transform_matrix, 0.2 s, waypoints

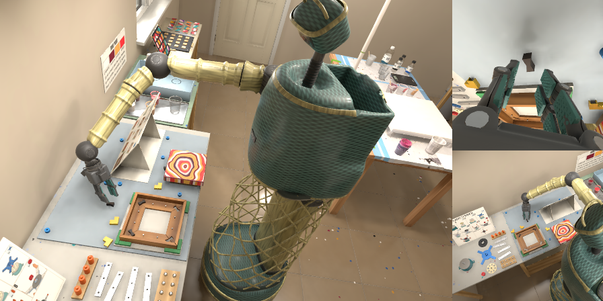R 793 -28 873, -31 32 -89, -72 -69 0, 38. Base. Camera 627 905 2067, -25 -69 -68, -97 19 16
matrix: 0.620 -0.722 -0.308 0.793 -0.645 -0.692 0.324 -0.028 -0.447 -0.002 -0.894 0.873; gripper: 0.038
base: 0.000 0.000 0.000

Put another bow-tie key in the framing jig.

matrix: 0.419 -0.897 -0.142 0.790 -0.848 -0.443 0.291 -0.031 -0.324 -0.001 -0.946 0.874; gripper: 0.040
